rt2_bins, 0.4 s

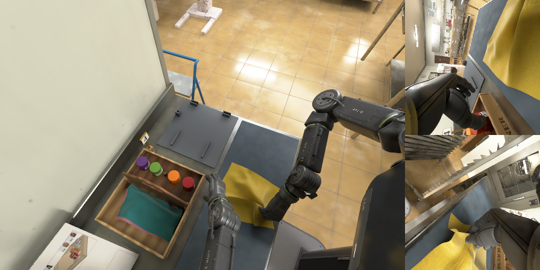R 295 -4 52, 38 4 -92, -10 100 0, 0, tips 13 37 105, 18 46 107, 2 42 106, -11 38 103, -23 40 92. L 510 41 102, 58 3 -82, -10 99 -3, 50, tips 12 -8 104, 18 -70 106, 3 -71 105, -11 -71 102, -23 -73 92. Base. Camera 391 239 857, 29 -44 -85, -86 -51 -3

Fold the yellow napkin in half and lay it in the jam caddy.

0 127 128 132 127 127 128 255 128 128 128 128 128 128 128 128 128 128 128 128 128 128 128 128 128 128 128 128 128 98 128 128 128 128 128 128 128 128 128 128 128 128 128 128 128 128 128 128
